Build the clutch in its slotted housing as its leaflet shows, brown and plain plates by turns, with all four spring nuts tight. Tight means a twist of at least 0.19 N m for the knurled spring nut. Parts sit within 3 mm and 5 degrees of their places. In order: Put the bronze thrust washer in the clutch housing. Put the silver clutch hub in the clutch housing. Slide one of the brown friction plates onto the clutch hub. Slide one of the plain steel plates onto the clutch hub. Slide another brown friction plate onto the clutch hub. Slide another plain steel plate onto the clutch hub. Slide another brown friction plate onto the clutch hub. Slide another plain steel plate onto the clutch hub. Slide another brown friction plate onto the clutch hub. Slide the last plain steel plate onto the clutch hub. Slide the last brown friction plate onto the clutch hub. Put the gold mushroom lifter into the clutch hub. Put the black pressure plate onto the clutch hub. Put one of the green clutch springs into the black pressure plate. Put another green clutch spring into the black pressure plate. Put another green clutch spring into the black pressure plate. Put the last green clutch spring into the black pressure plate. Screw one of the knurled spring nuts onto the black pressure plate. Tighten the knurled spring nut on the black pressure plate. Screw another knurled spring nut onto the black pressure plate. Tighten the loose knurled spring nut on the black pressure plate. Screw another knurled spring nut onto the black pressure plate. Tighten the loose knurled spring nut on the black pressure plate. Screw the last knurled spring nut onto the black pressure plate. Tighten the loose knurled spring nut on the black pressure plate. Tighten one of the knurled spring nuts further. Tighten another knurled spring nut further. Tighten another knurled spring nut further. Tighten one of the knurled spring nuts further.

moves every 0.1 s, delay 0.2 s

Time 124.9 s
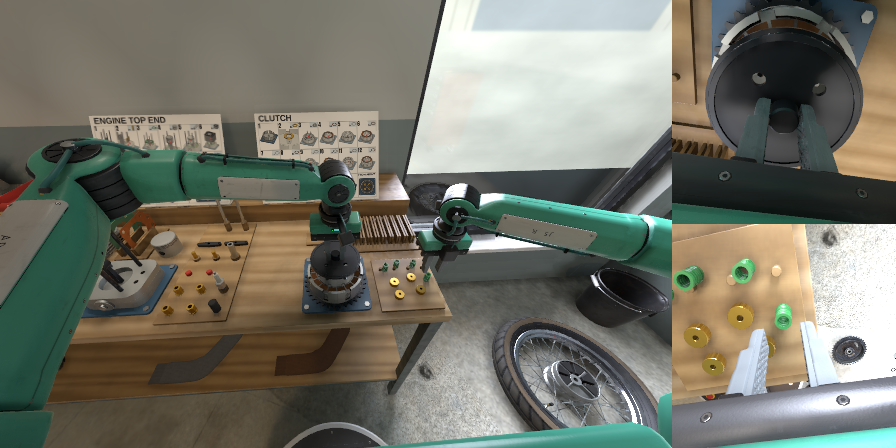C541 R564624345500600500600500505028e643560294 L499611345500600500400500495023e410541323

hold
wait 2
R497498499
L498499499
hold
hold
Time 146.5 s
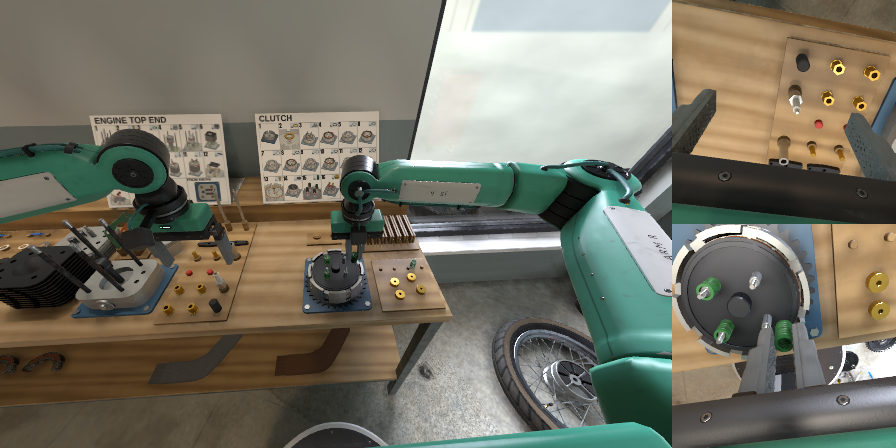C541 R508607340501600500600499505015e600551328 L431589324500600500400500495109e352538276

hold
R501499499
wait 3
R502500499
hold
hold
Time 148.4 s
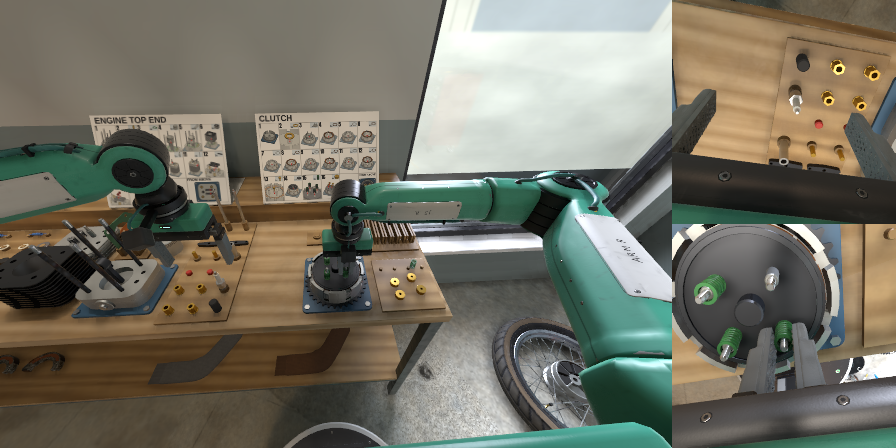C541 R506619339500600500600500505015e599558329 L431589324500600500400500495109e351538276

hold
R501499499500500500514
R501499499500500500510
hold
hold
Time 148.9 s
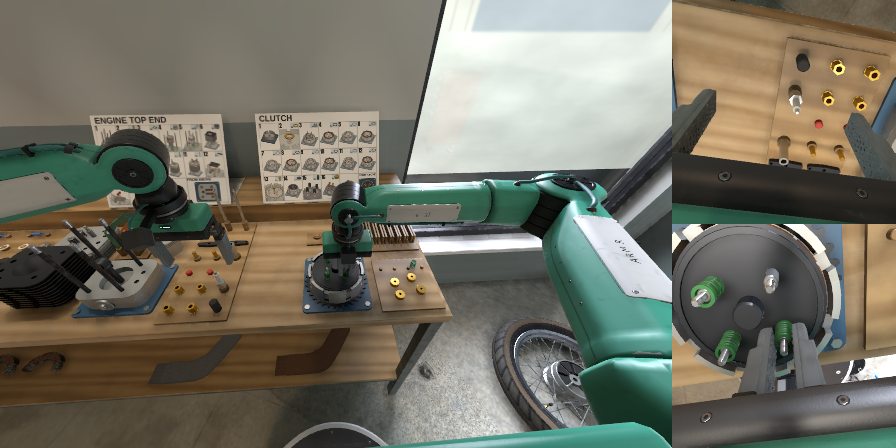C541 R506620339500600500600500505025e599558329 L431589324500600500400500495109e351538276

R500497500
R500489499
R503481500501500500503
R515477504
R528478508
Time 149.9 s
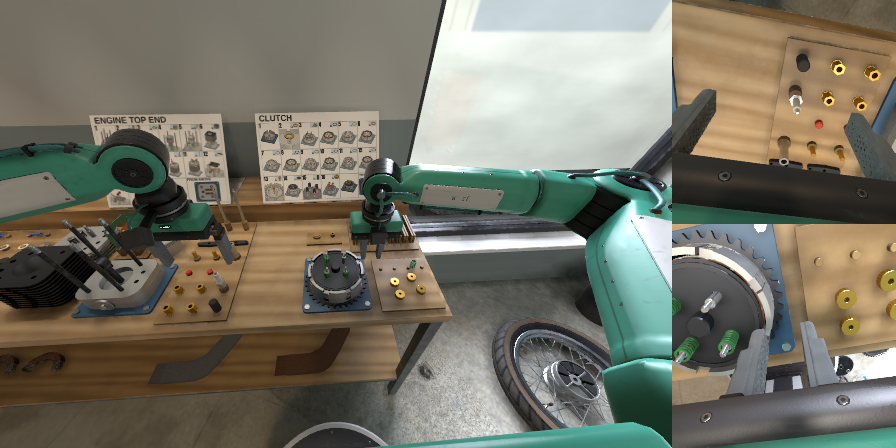C541 R529609348500600500600500505028e617553320 L431589324500600500400500495109e351538276

R548500515
R548502515
R545507514
R533519510e516506485
R519529506
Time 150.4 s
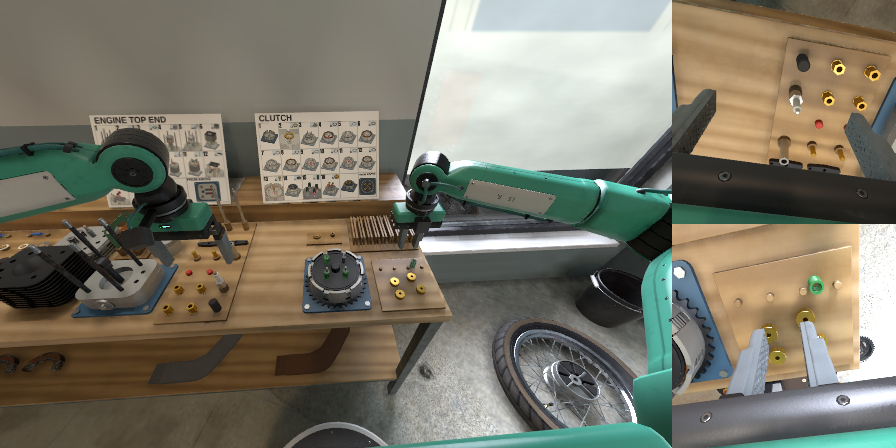C541 R554612356500600500600500505028e632555307 L431589324500600500400500495109e351538276

R508529503
R502523500
R500512499
hold
hold
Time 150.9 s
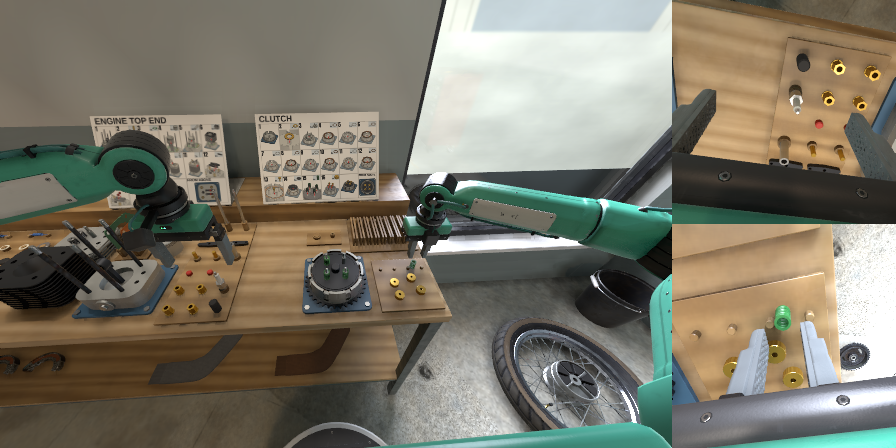C541 R557624357500600500600500505028e635560305 L431590324500600500400500495109e351538276

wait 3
R499499499
hold
R499499499
hold
hold
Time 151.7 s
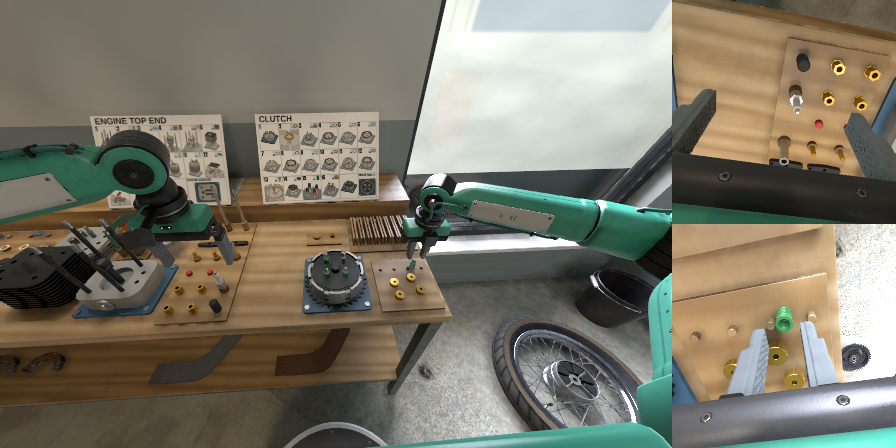C541 R557624358500600500600500505028e634560305 L431590324500600500400500495109e351538276

hold
R500504499
R500510499
R501515500
R501517500
R500512499
R500506499
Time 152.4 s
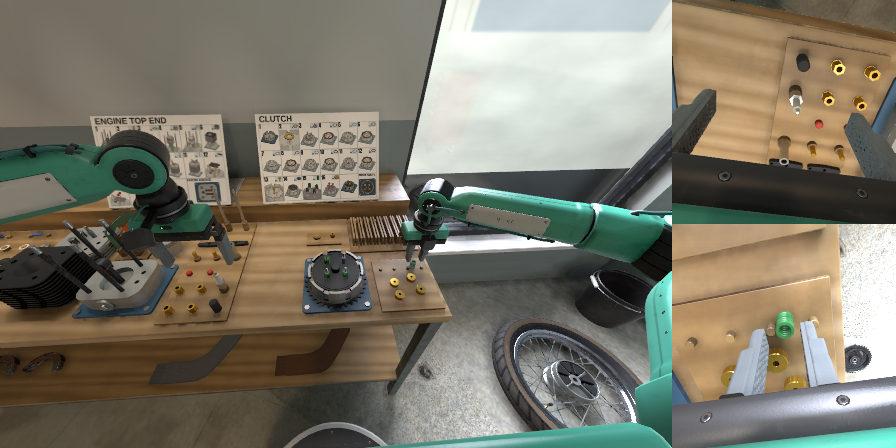C541 R557629358500600500600500505028e634563305 L431590324500600500400500495109e351538276

R500502499
hold
R500499499500500500480
hold
hold
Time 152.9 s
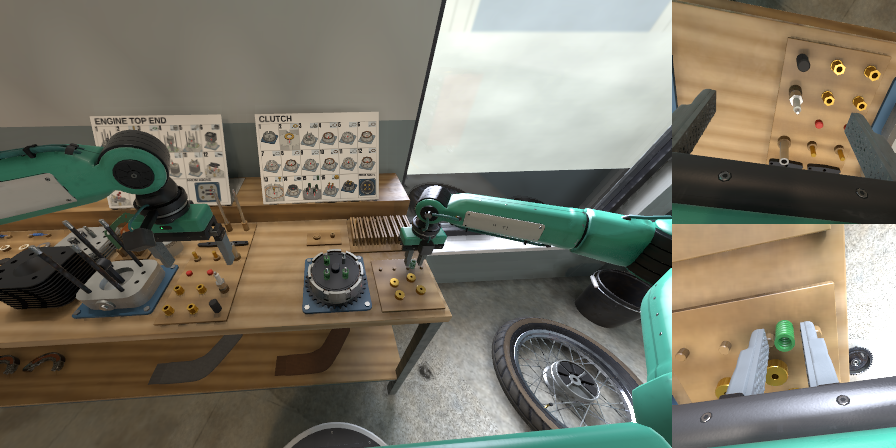C541 R557632358500600500600500505028e634564305 L431589324500600500400500495109e351538276

hold
hold
hold
R500485499
R500470499
R497457499e499481502 Le501500501
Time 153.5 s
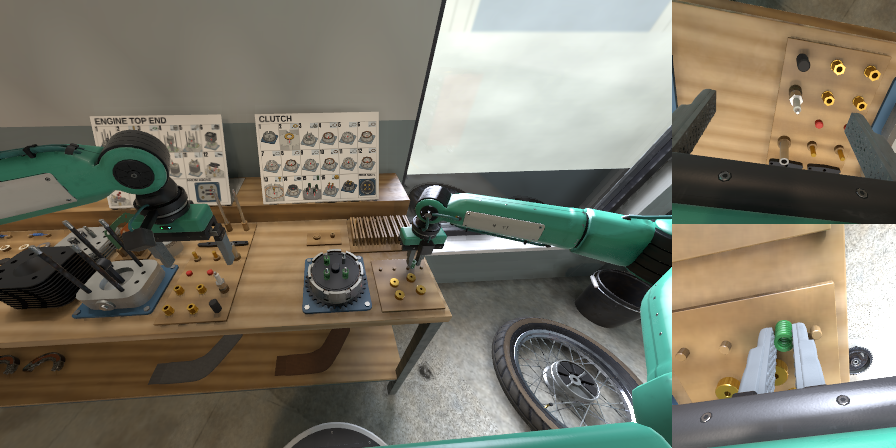C541 R557630358500600500600500505015e634563305 L431590324500600500400500495109e351538276

R492450498
R477456496
R462468494
R451483494
R446494493
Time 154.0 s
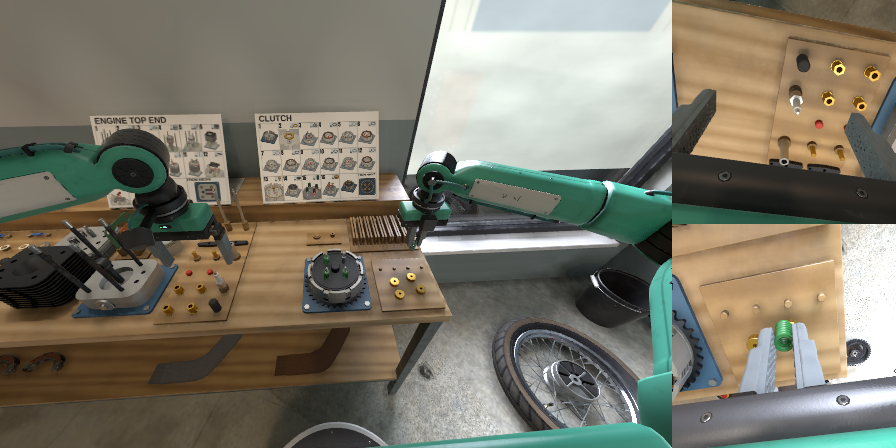C540 R548608357500600501600500505015e629553310 L431589324500600500400500495109e351538276

R445498492e459496529
R445499492e457495527
R445499493
R448500493
R459502494500501501500
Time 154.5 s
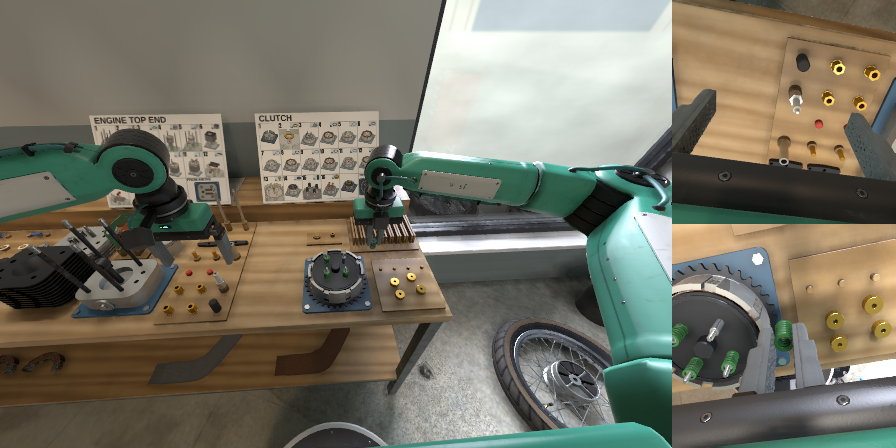C541 R518606353501600500600499505015e607551325 L431589324500600500400500495109e351538276

R473504496
R487503497
hold
R501499499
hold
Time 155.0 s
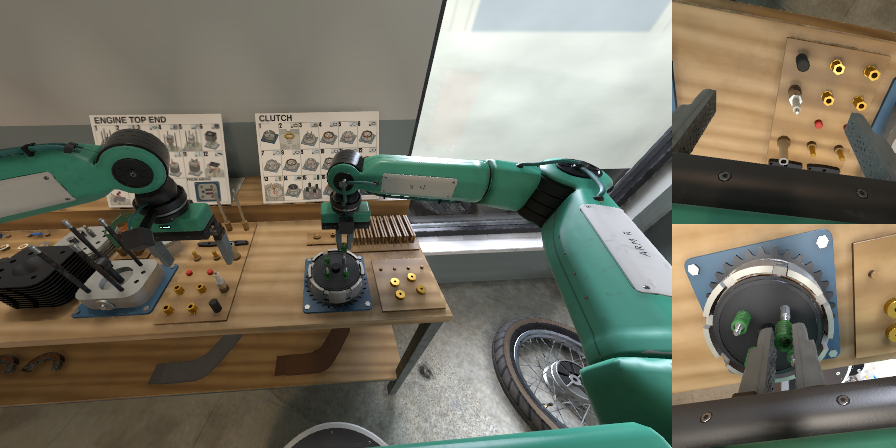C541 R505608351500600500600500504015e596552330 L431589324500600500400500495109e351538276

hold
hold
R502499499
hold
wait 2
R501503499
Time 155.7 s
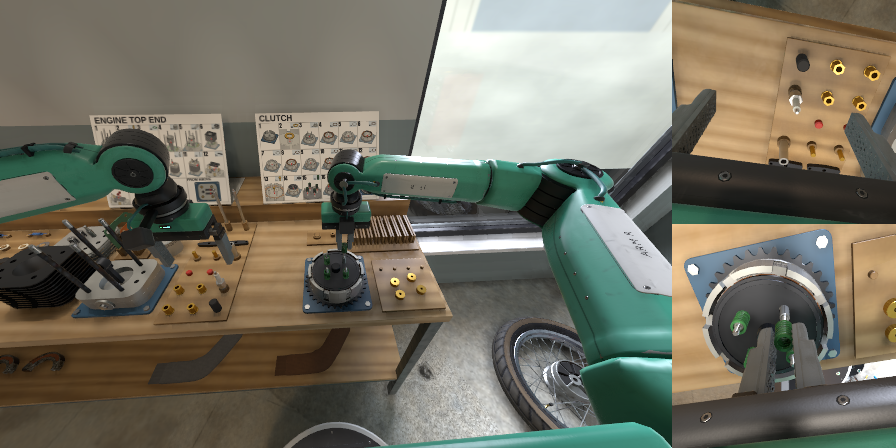C541 R505608351500600500600500504015e596552330 L431589324500600500400500495109e351538276

R501507499
R501512500
R501516500
R501518499
R501517499
R501513499
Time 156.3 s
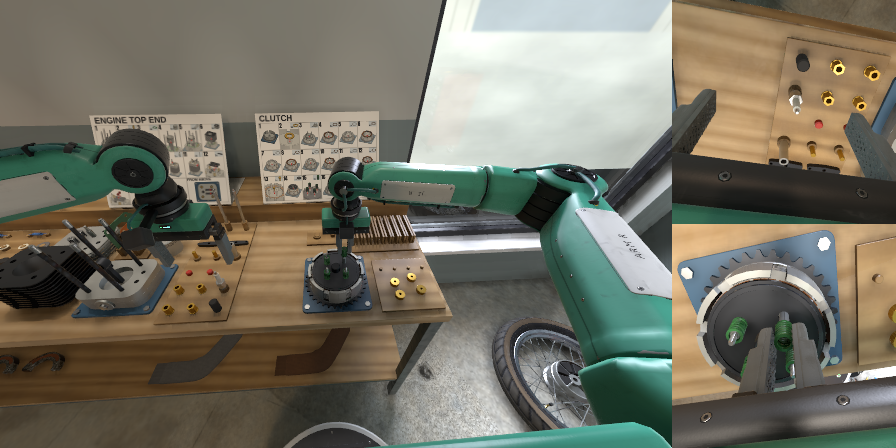C541 R505615351500600500600500504015e596556330 L431589324500600500400500495109e351538276

R501508499
hold
hold
hold
R501499500500500500514
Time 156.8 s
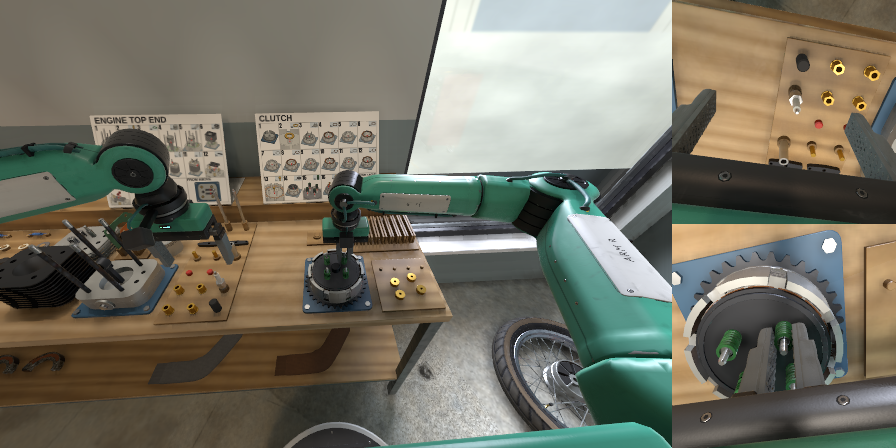C541 R505619351500600500600500504015e596558330 L431589324500600500400500495109e351538276

R501499500500500500510
hold
hold
R501496498
R501489498
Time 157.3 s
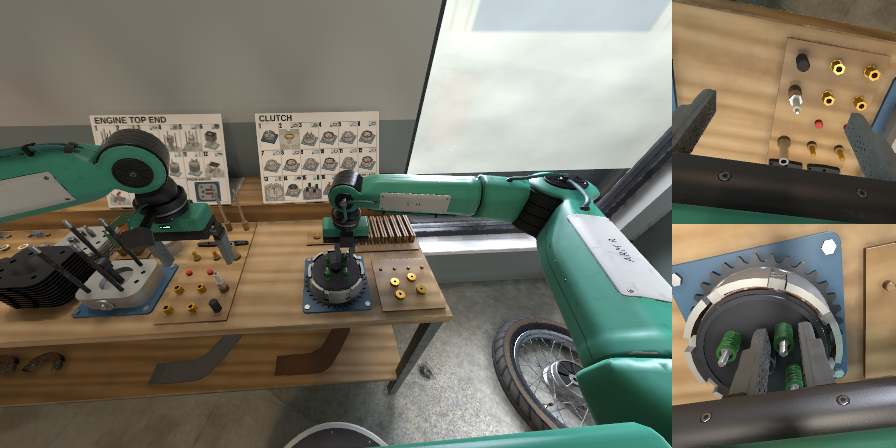C541 R505619351500600500600500504025e596558330 L431589324500600500400500495109e351538276

R504482498501493500511
R511477497500481500500
R522479494500468500500
R534488491500457500500e531493486
R540495489500451500500
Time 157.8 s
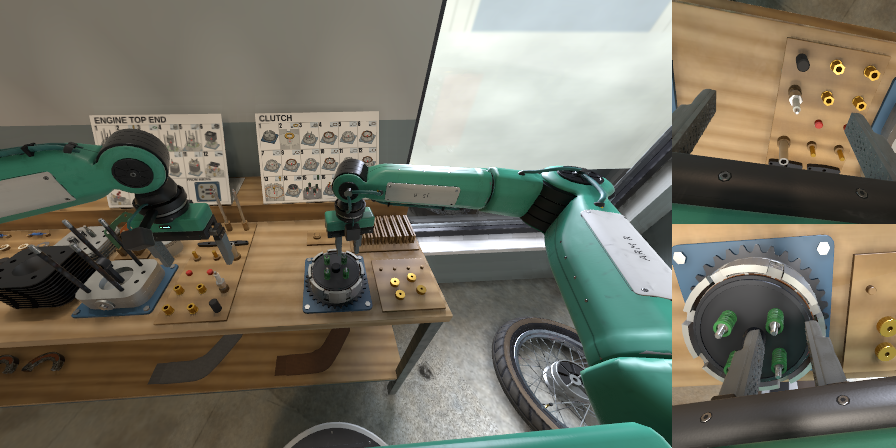C541 R510611350500600500595500531036e601554328 L431589324500600500400500495109e352538276

R541498488500449500500
R541500489500449500500
R541502489499449499500
R537508490499449499500e529504479
R529517492500450500500
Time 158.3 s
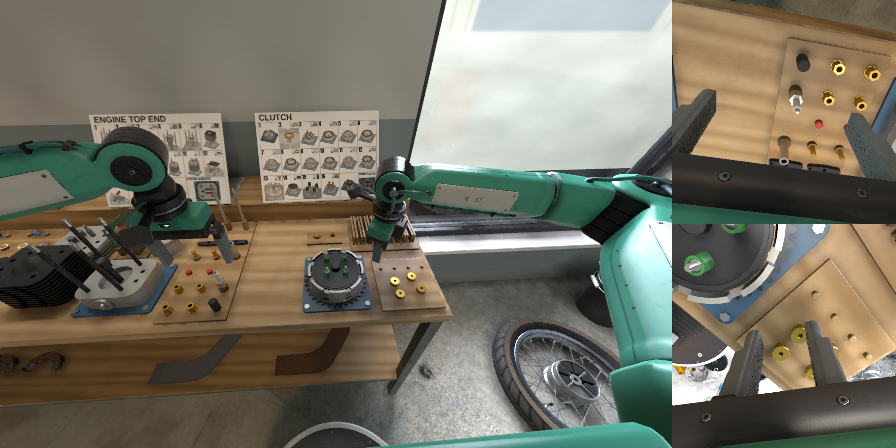C541 R532609345500600500530500595036e621554317 L431588324500600500400500495109e351537276

R519525494500450500500
R509531497500449499500
R502529499500453499500
R500522499500462500500e497506502
R500513499500474500500e499502501
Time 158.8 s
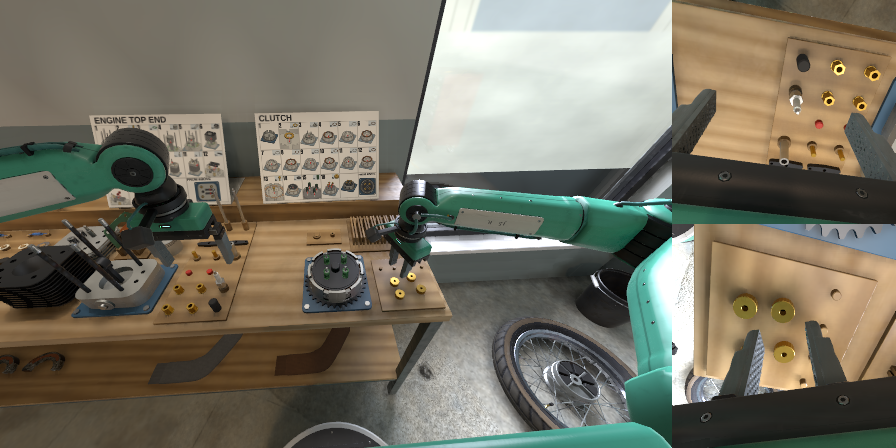C541 R540623342500600500441500580036e628561311 L431589324500600500400500495109e351538276

hold
R500500499500498500500
hold
R500499499500500500500
R501502499
R501507498
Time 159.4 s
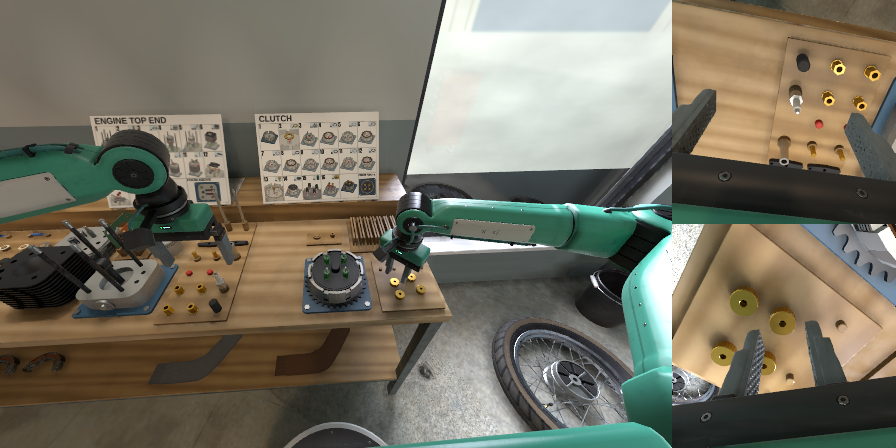C541 R540627342500600500424500565036e628562311 L431589324500600500400500495109e351538276

R502513498
R501517499
R501516499
R500509499
R500504499
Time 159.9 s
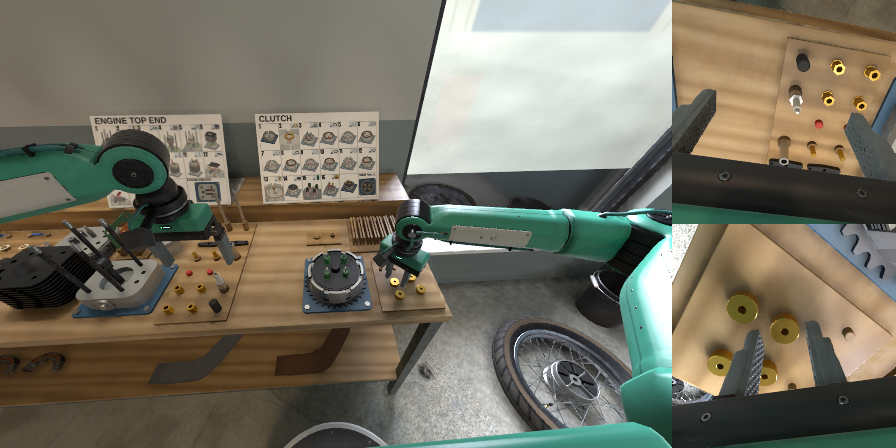C541 R541634342500600500424500565036e628565311 L431589324500600500400500495109e351538276

hold
hold
R500499499500500500474
hold
hold
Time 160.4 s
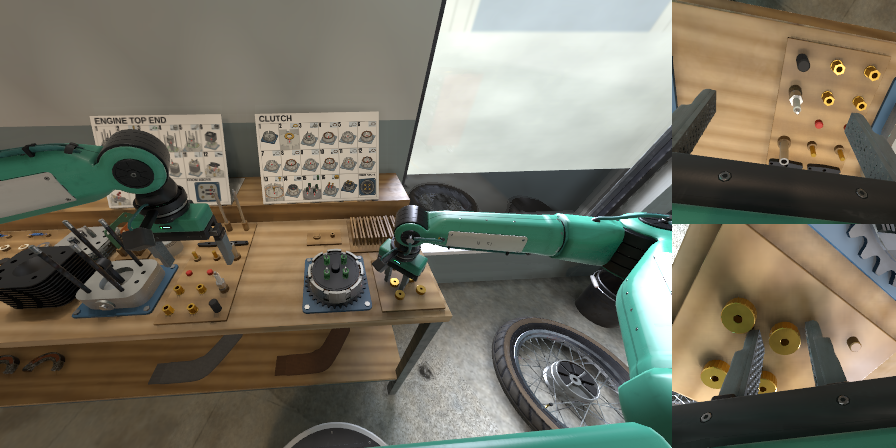C541 R541636342500600500424500565034e628566311 L431589324500600500400500495109e351538276

hold
hold
hold
R501486499
R500471499500498500500
R498458500500486500500
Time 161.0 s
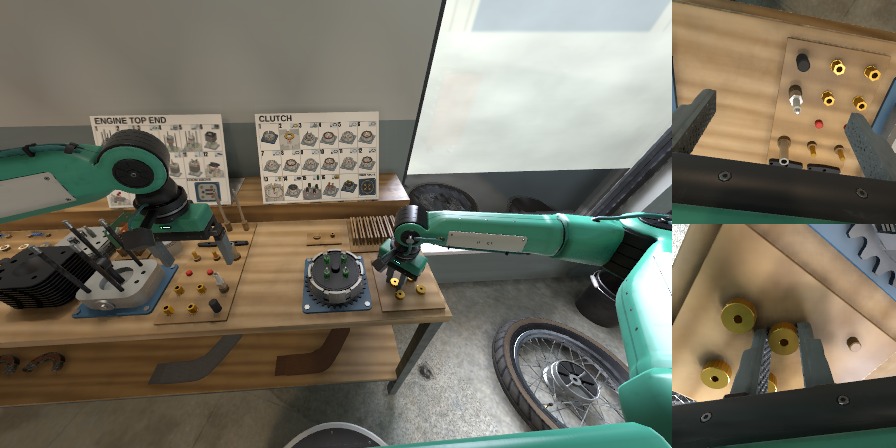C541 R541634342500600500424500565023e628565311 L431589324500600500400500495109e351538276

R494453501500472500500
R482456504500458500500e484478513
R468466507500449500500e472483522
R457480510500446500500e461492528
R451492512500445500500e456498529
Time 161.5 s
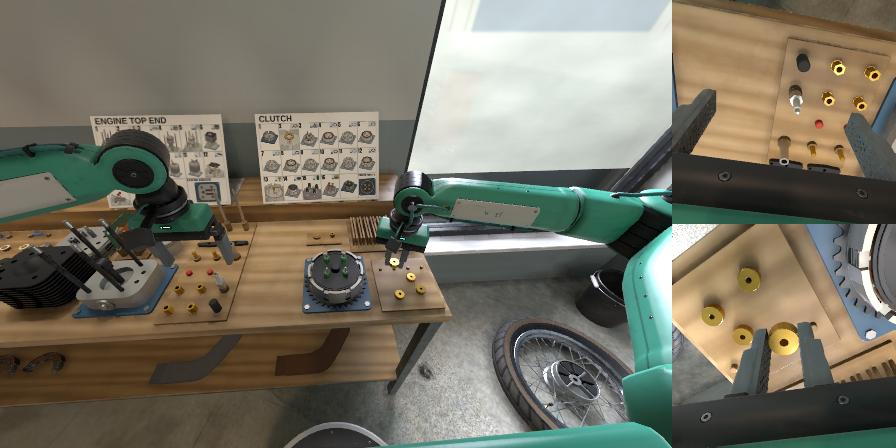C541 R531611345500600500400500500023e622555316 L431589324500600500400500495109e351538276

R449497513500444500500e451500528
R452499512501446500500e452502524
R463501509501454501500e464502516 Le501502502
R475503505500465501500
R489503502500480500500
